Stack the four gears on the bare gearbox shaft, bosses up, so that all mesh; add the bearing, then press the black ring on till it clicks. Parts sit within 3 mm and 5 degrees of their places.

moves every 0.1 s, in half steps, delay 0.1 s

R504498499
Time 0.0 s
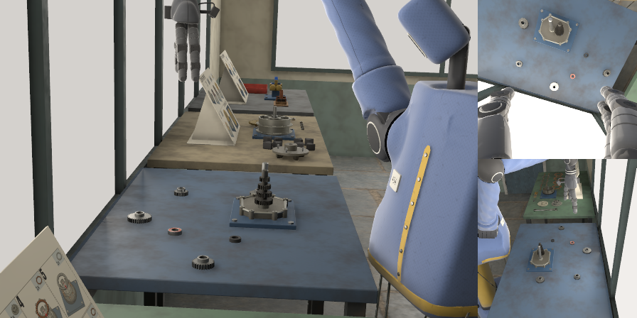C513 R467544684500600501520500402152t500408677i515590678m485590678e556463750

B500504500
B498514500
B496528500
R506492489 B495540500
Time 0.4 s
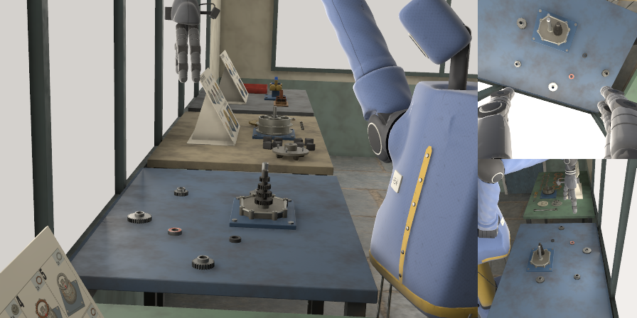C513 R468544682501600500520500402152t500408677i515590678m485590678e556463748

B494550500
B493557500
B493560500
B493559500
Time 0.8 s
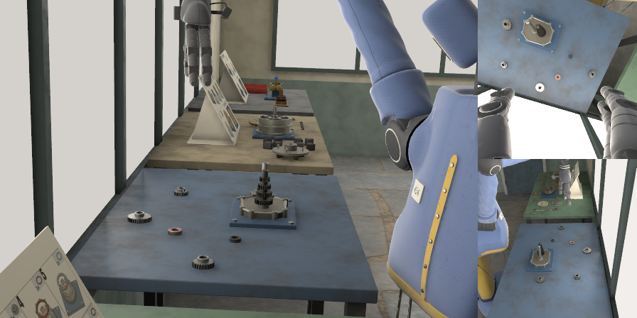C513 R476543658501600501520501402152t500408677i515590678m485590678e563463727

B493555500
B494548500
B495538500
B497525500
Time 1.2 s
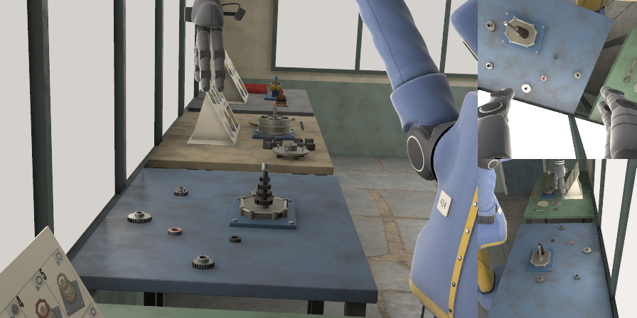C513 R483543639500600501520501402152t500408677i515590678m485590678e571463706

B499511500
hold
hold
hold
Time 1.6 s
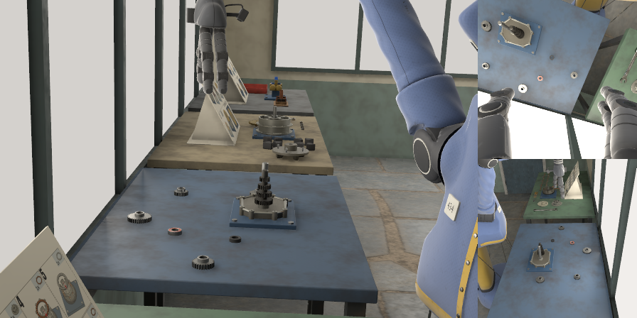C513 R484544634501600500520500402152t500408677i515590678m485590678e573463700

hold
hold
hold
hold
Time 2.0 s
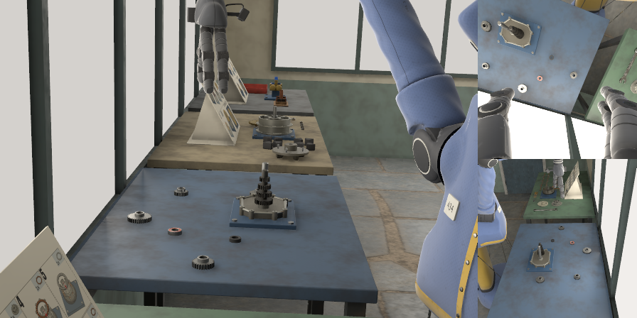C513 R485543633500600501520501402152t500408677i515590678m485590678e573463699

hold
hold
hold
hold
hold
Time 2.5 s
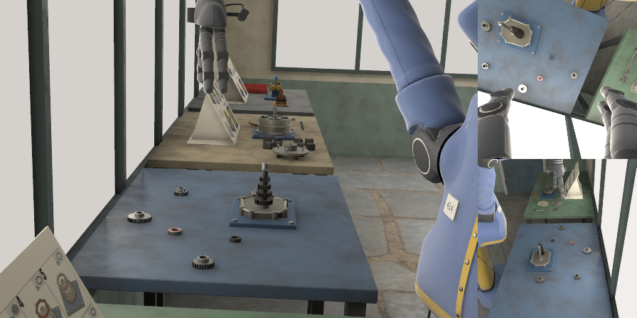C513 R484543633501600501520500402152t500408677i515590678m485590678e573463700

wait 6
R502498506500496500500t500504500i500496500m500496500
R499498515500492500500t500512500i500488500m500488500
R497500527500488500500e509500507
R495502538500488500500t500510499i500490499m500490499e514500509
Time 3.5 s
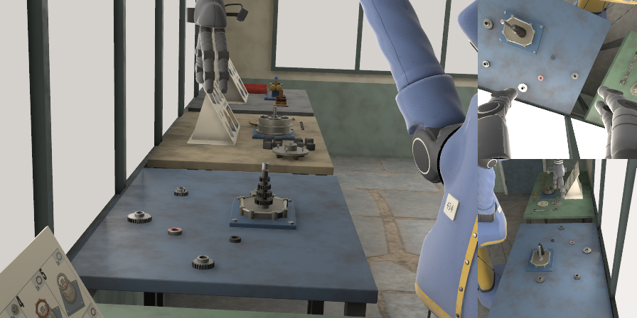C513 R484544636501600500524500403143t500416677i515582679m485582679e574463700

R493504550500486500500t500508499i500490499m500490499e518500512
R491508559501484502500t500507500i500489500m500489500e519502516
R490514564501484502500t500506500i500488500m500488500e523498510
R489518566503482501500t500506500i500487500m500487500e520498512
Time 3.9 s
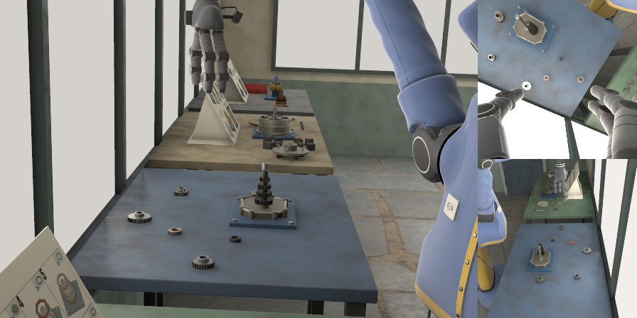C513 R482546648501600500535500406120t500426677i515569678m485569678e578463703

R489518566503480501500t500507500i500488500m500488500e511506517
R489520566501480502500t500508500i500488500m500488500
R490524568500480500500t500508500i500488500m500488500
R489524566502480499500t500509500i500488496m500488496
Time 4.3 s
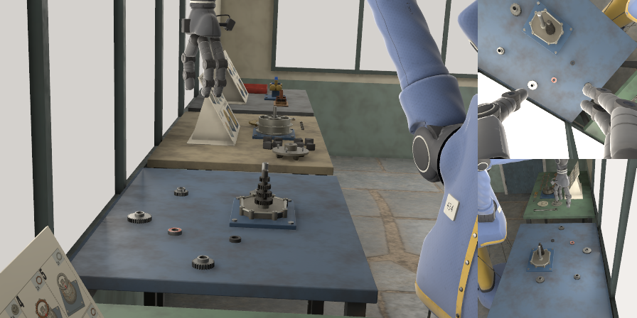C513 R479551663501600500549499413097t500435677i515554678m485554678e582464706

R490524564503478501500t500509500i500488491m500488491
R490526562501476502500t500510500i500487485m500487485
R490528564501476502500t500510500i500488486m500488486
R490530564503476501500t500511495i500490491m500490491
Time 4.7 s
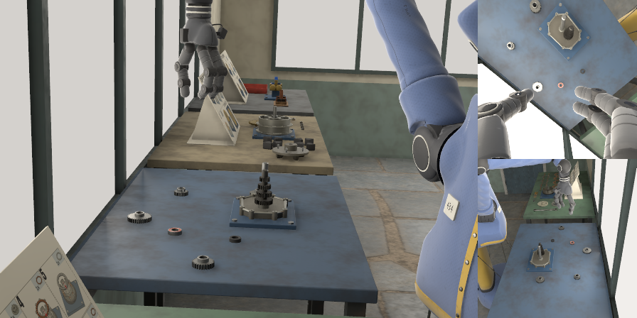C513 R476557677501600499563499422069t500446677i515537666m485537666e582466711

R491530561503474501500t500512489i500497496m500497496
R491532561503474501500t500512485i500497499m500497499
R491532561501476502500t500512487
R490534562501474502500t500508494i500499500m500499500
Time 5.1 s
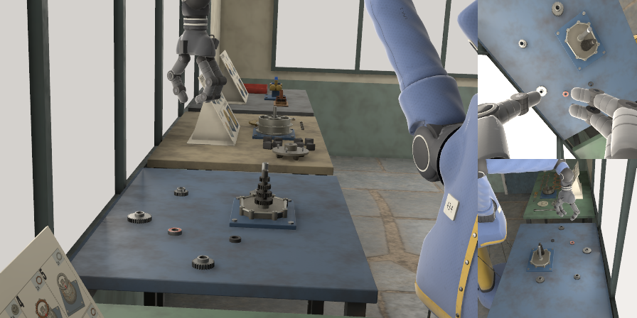C513 R474565691501600500577499436047t500462664i515531660m485531660e582469715

R489534560501474502500t500501504i500495499m500495499
R492536557502474499500t500495504i500499500m500499500
R492538557502474499500t500500497
R492540557503474501500t500503494i500502500m500502500e483534534
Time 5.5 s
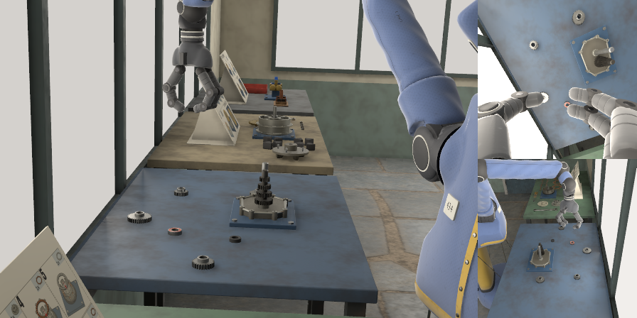C513 R471572703502600499587498450041t500464664i515528660m485528660e581473719

R492542557501474502500e485538540
R492544557501474502500t500502499i500501500m500501500e485530527
R493542554503476501500t500502500
R493544550503476501500
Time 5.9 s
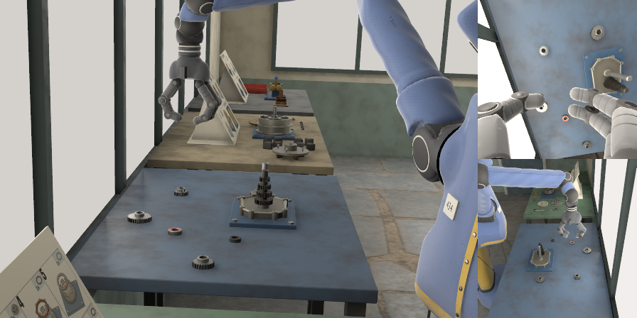C513 R469583717502600500596498471040t500468659i515530660m485530660e579478725

R492546550501476502500
R493550550500476500500
R495550547500478500500
R493552543501478502500
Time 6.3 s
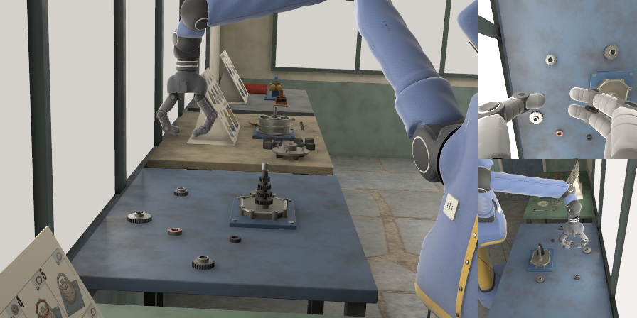C513 R467595729502600500599498489038t500469659i515530660m485530660e576483728

R494554541501478502500
R495556538503480501500
R497560536503482501500
R494562530501482502500
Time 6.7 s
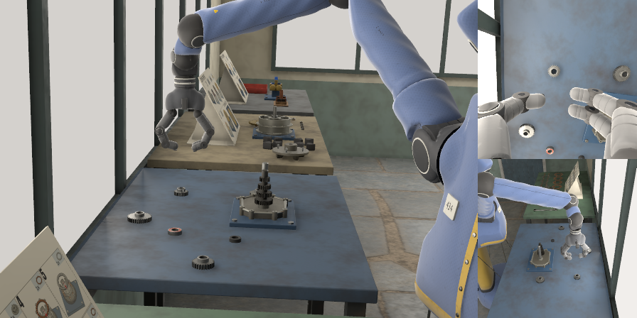C513 R465606737502600500600498503038t500469659i515530660m485530660e572488731

R499562524501482502500
R498560518501484502500
R500552511501486502500
R502542506501486502500
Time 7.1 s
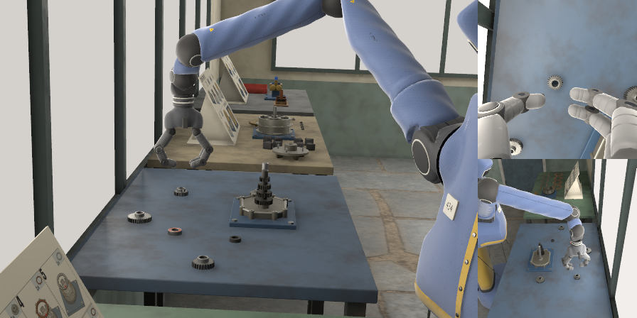C513 R464620743502600500599498517038t500469659i515530660m485530660e568494735

R503526501501488502500
R504516499500490500500
hold
R502500499
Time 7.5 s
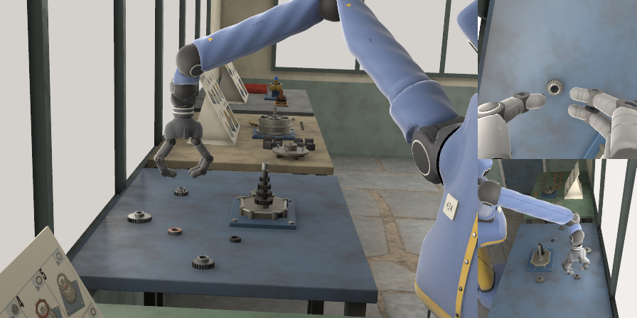C513 R464628744502600500596498526038t500469659i515530660m485530660e566497736

hold
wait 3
R503494497
R505492496
hold
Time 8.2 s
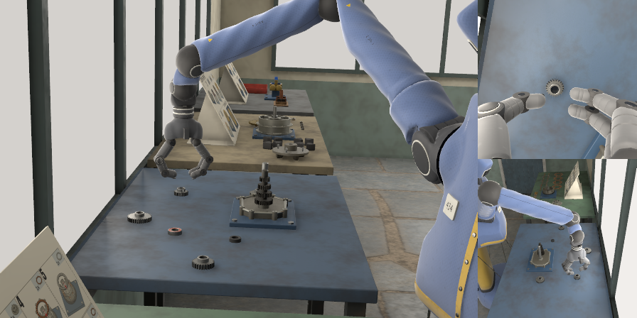C513 R464628744502600500597498526038t500469659i515530660m485530660e566497736

hold
hold
R496510500
R493524503
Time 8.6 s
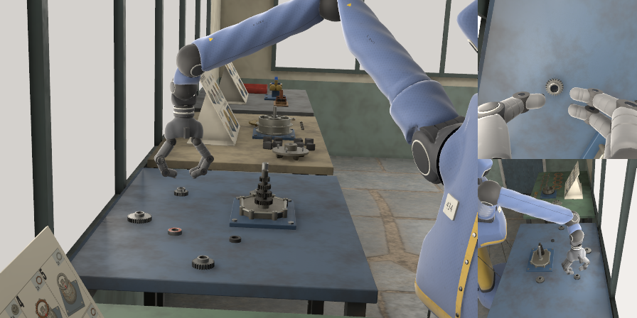C513 R464628743502600500597498526038t500469659i515530660m485530660e567497736

R494538502
R498542501
R502536499
R503520497
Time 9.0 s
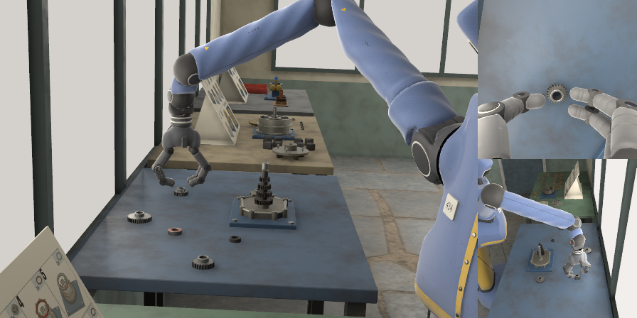C513 R462636744503600500597497526038t500469659i515530660m485530660e563501738

R503506497
hold
hold
Rt500504500i500496500m500496500
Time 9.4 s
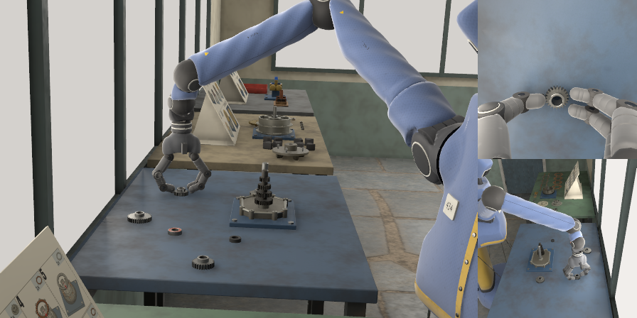C513 R463639744502600500597498526038t500469659i515530660m485530660e562502738

Rt500505500i500495500m500495500
hold
Rt500503500i500495500m500495500
Rt500502500i500495500m500495500
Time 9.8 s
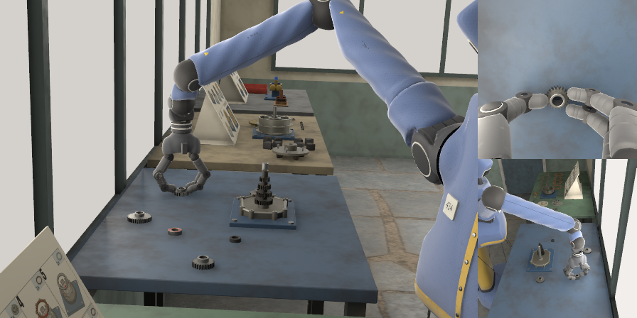C513 R462639744502600500597498526029t500473659i515525660m485525660e562502739

Rt500503500i500495500m500495500
Rt500500499i500499500m500499500
Rt500503497i500498498m500498498
Rt500506496i500496497m500496497
Ri500495497m500495497
Rt500508497i500493498m500493498
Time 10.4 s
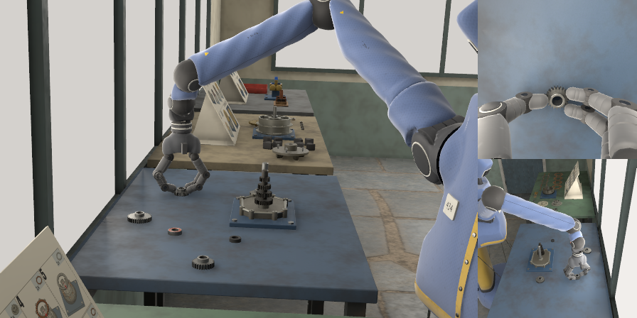C513 R462639744502600500597498526027t500473658i515523660m485523660e562502738

R502494499
R502490499
R502486499
R503482497
R503486497
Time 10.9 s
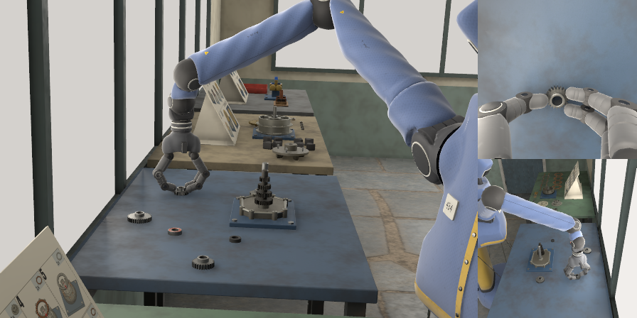C513 R462638744502600500597498526027t500473659i515523660m485523660e563502738

hold
hold
R502482499
R505466496
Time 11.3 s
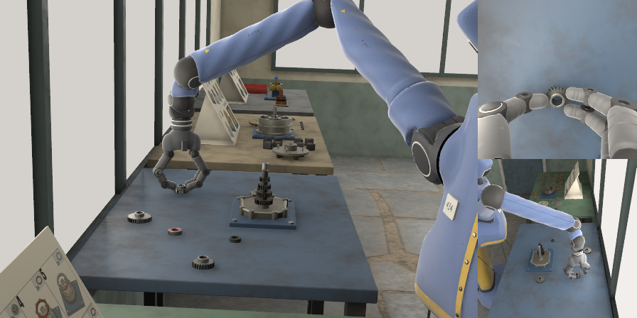C513 R463637744502600500597498526027t500473659i515523660m485523660e563501738

R517444489
R529428480
R542420471
R554422462
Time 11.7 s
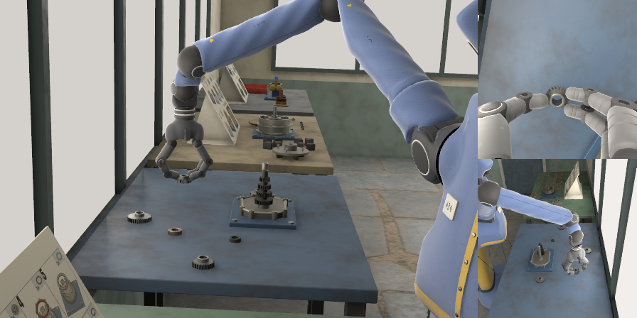C513 R465626742502600500597498526027t500473659i515523660m485523660e569495736

R564426456
R569430452
R570436449
R572440449
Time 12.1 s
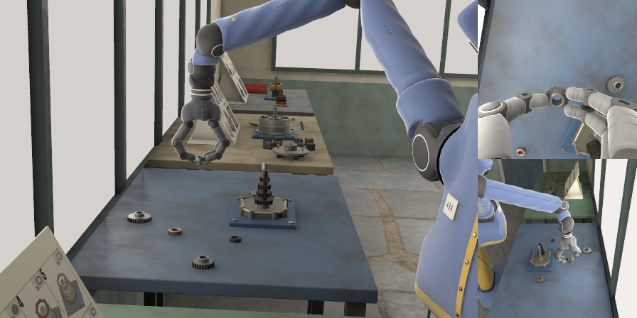C513 R478611733501600501597499526027t500473659i515523660m485523660e584486735

R576444447
R578446446e565502518
R579450444e562520534
R579454444e559510520
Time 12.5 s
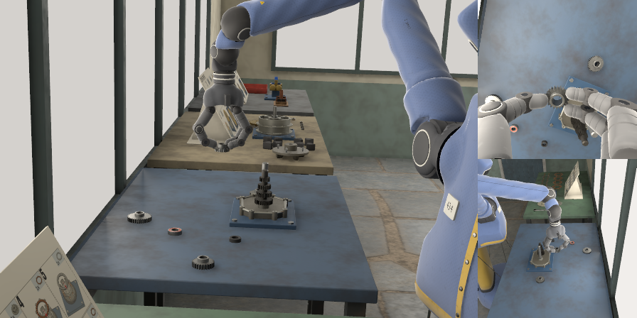C513 R492600724501600501597499526027t500473659i515523660m485523660e600482736

R579456444
R580458441
R575466445
R567476453
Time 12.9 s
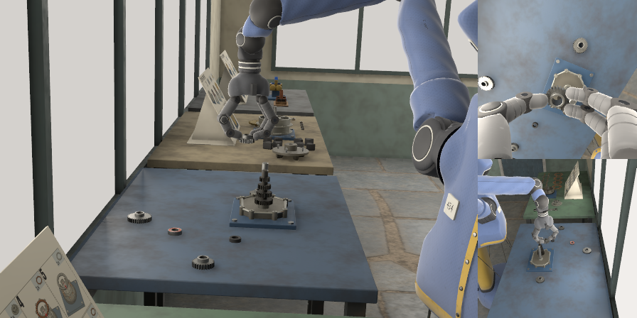C513 R511590710501600501597499526027t500473659i515523660m485523660e616482738

R549490466
R532498477
R517502487
R506498493
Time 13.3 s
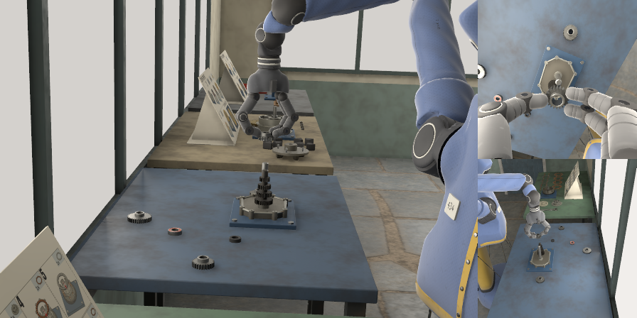C513 R521588704501600501597499526027t500473659i515523660m485523660e624482738

hold
hold
R502510506
R501524513
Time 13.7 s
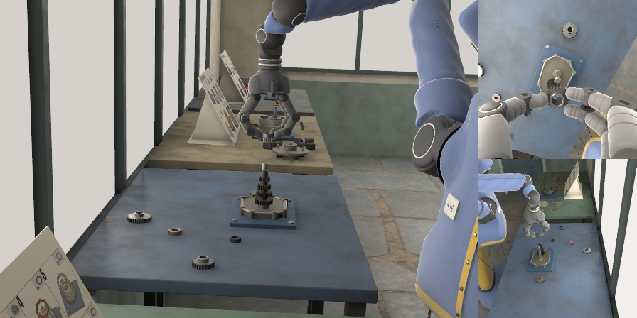C513 R522588703502600501597498526027t500473659i515523660m485523660e624482738

R499540513
R499548509
R501548504
R502540499
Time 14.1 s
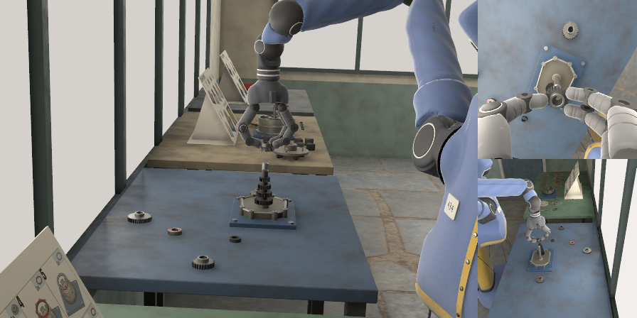C513 R521597705502600500597498526027t500473659i515523660m485523660e621486742

R502528499
R504520499
R504522499
R503532497
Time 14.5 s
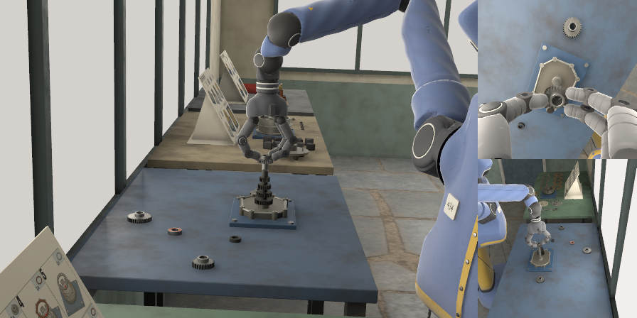C513 R521604706502600500597498526027t500473659i515523660m485523660e619490745

R501546497
R501556497
R504560499
R504558499
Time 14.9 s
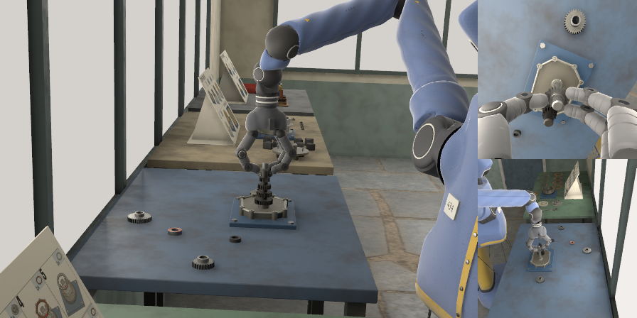C513 R521614706502600500596498526027t500473659i515523661m485522660e615495749

R503552497
R501542497e484524515
R501528497e488514509
R504514499t500505498i500495498m500495498
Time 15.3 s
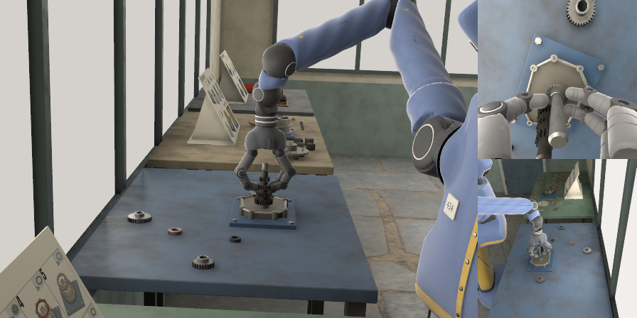C513 R521626706502600500596498526019t500478657i515520659m485519659e610501753

R504504499t500504499i500496499
hold
Rt500505499i500495499m500497500
Rm500496500
Rt500504499i500496499m500497500
R504500499t500501499i500499499m500499499
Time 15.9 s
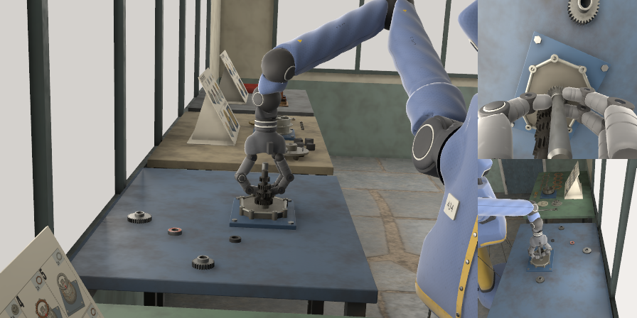C513 R521629706502600501596498526015t500479657i515517659m485516658e609502753

Rt500499500i500501500m500501499
Rt500498500i500503500m500503500
Rt500497500i500504500m500504500
Rt500497500i500504500m500504500
Ri500504501
Rt500498500
Rt500498500i500503501
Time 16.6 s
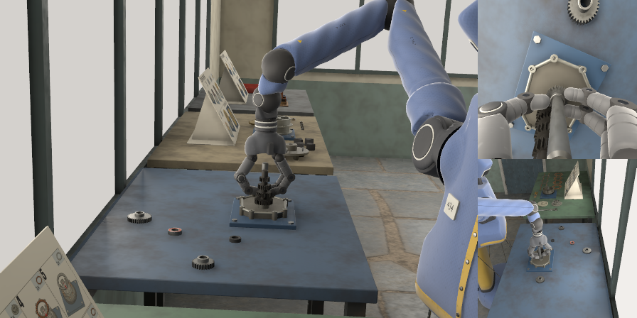C513 R521629706502600501596498526021t500477656i515520658m485520658e609502753

Rt500499500i500503501
Rt500501500
hold
Ri500503502
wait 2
R504482499t500492501i500512502m500509501
R504464499t500490502i500516502m500511501
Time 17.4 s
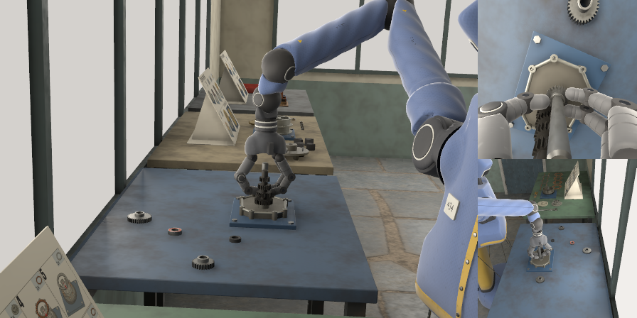C513 R521629706502600501596498526023t500476656i515522659m485521658e609502753

R501434497i500510501m500510501
R501412497i500502500
R501396497
R500394496
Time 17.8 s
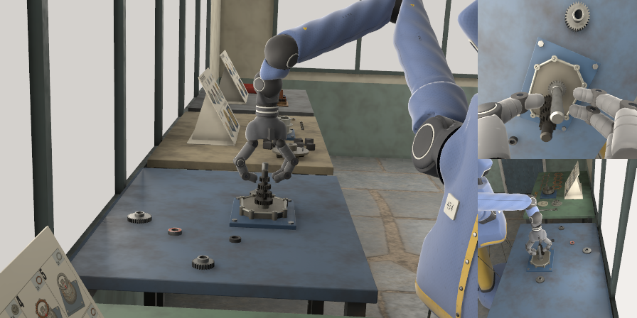C513 R521616706502600501597498526044t500467658i515535661m485531659e615496749

R495410481
R487430460
R477458430500502500500
R468480405
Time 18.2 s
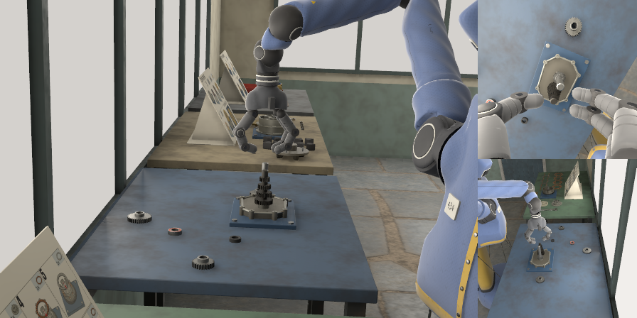C513 R520597701501600501597498526044t500466658i515533660m485532659e619486742

R465498393499502498500e423478472
R465508391497502499500e418480470
R465516393
R466522395496504501500
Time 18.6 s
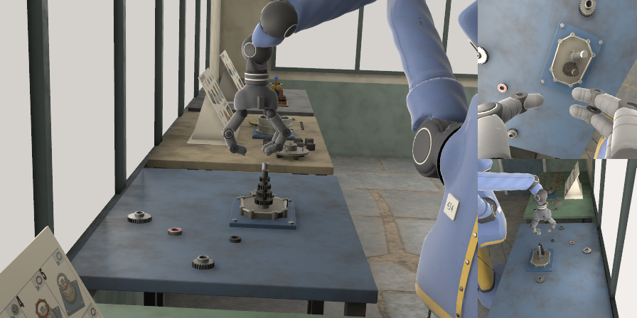C513 R512596680502600502597497524044t500466658i515533660m485532659e603479734

R467528397
R467530397496504501500
R467532397
R467534397496504501500
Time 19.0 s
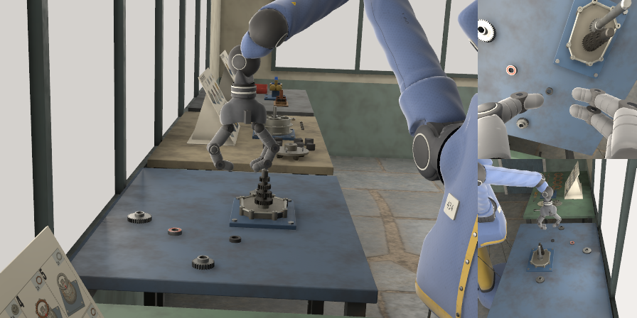C513 R504602658502600502598497522044t500466658i515533660m485532659e583475724

R467536397
R467540399496502501500
R468544401496504501500
R469546403
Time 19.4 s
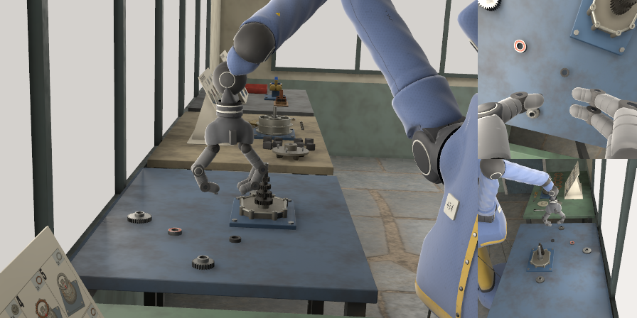C513 R497609639502600502598497520044t500466658i515533660m485532659e562473708

R468548405496502501500
R469550409496502501500e407540452
R475554418496504501500e402564474
R477558430e403578488
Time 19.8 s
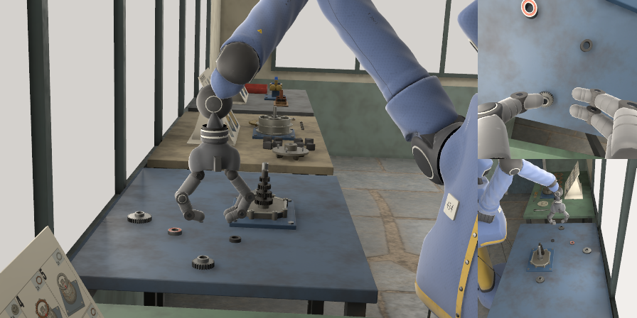C513 R490619618503600501598497518044t500466658i515533660m485532659e543476693

R484550453e422576502
R493536475499502503500e446566515
R500518489e470542518
hold
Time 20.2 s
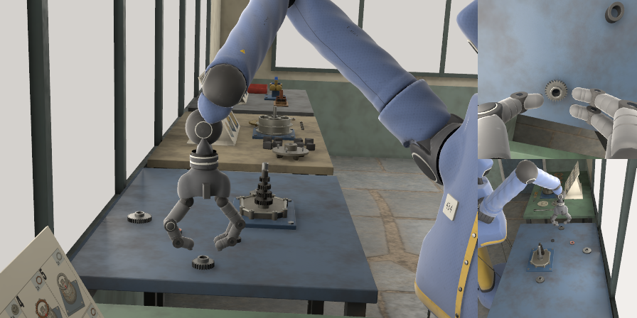C513 R485631605502600501599498516044t500466658i515533660m485532659e526491691

hold
hold
hold
hold
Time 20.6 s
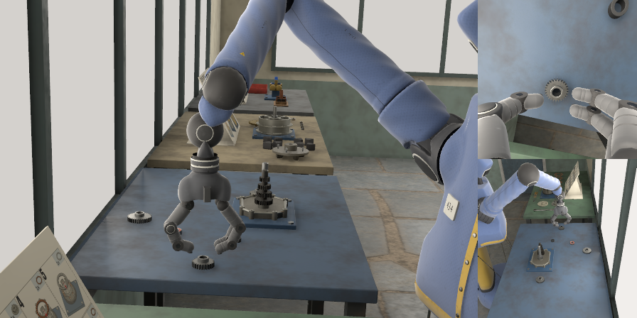C513 R485632605502600500599498516044t500466658i515533660m485532659e525492692

R503498501
R503500501
hold
hold
hold
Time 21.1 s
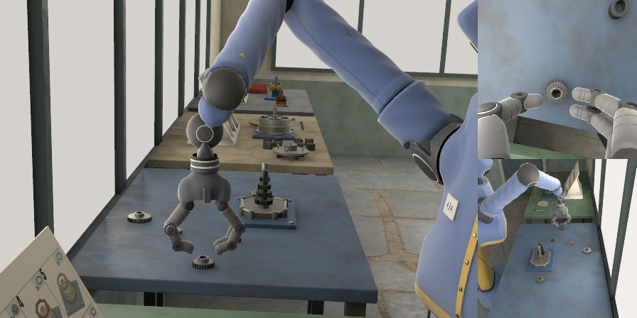C513 R485633605502600500599498516044t500466658i515533660m485532659e525492692

R500504500e491518510
R501512502e483530517
R501520504e479536517
R501522502e478538515
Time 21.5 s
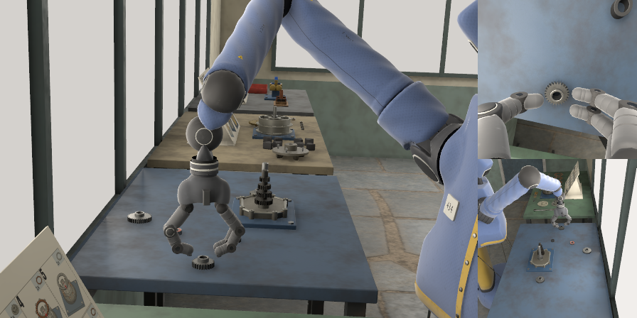C513 R485635606502600500599498516044t500466658i515533660m485532659e524495694

R502520499e480536514
R501512497e484532513
R503504497500500500500
R504500499
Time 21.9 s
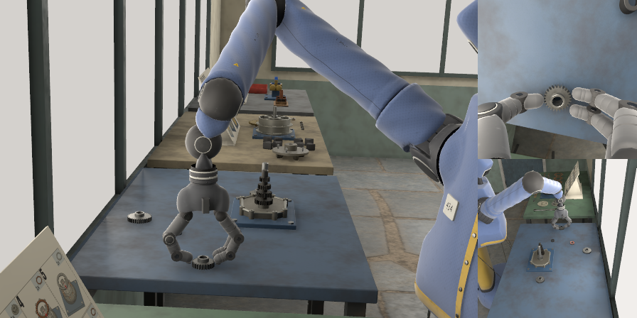C513 R485639606502600500599498516044t500466658i515533660m485532659e520502696

hold
Rt500501500i500495499m500496500
Rt500502501i500495500m500496501
Rt500504500i500495500m500496501
Rt500506500i500495500m500496500
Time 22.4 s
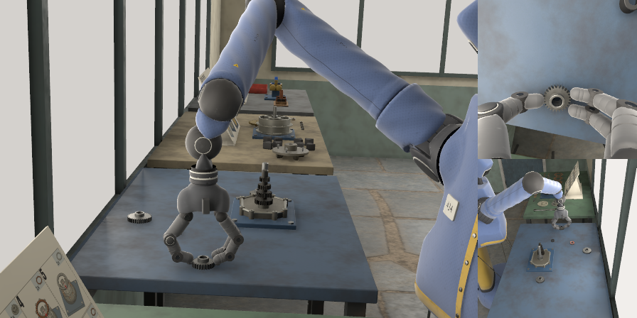C513 R485639606502600500599498516039t500467659i515529660m485529660e519502696

Ri500495500m500495500
Rt500499500i500495500m500495500
Rt500501499i500498499m500498499
Rt500504498i500496498m500496498
Rt500509496i500495497m500495497
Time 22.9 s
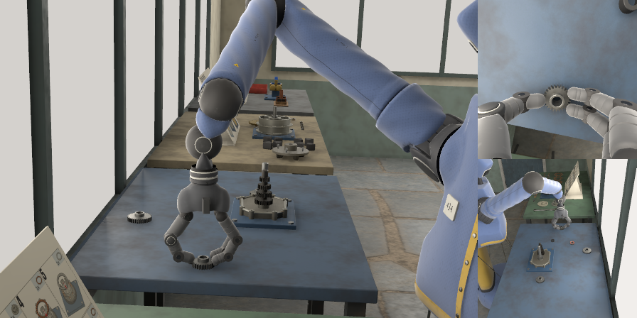C513 R485639606502600500599498516035t500469659i515526661m485526661e520502696

Ri500494497m500494497
Rt500510496i500492497m500492497
R502494499
R502492499
R502488499e497510510
R504484499e497516514
